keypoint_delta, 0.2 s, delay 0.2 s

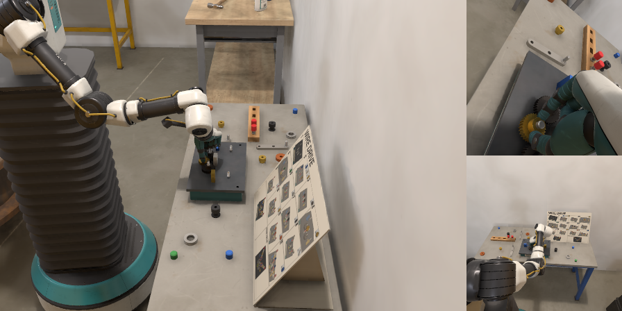R -97 811 1172, 0 100 0, 17 0 99, 7, tips 16 31 124, 16 61 125, 7 45 63, -11 43 56, -22 42 51. Base. Camera 1696, 0 57 82, 100 0 0

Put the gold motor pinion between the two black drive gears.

R500504500501500506499500493t500501500i500499500r500500500l500500500 B500500500
